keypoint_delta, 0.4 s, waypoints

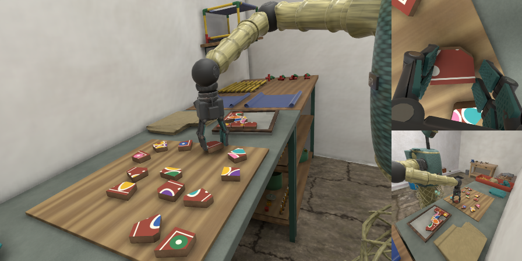R 21 299 765, 0 100 0, 97 0 24, 61. Base. Camera 344, -4 31 95, 99 13 0

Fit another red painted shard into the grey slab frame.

R518465539516500489484500510 B500500500
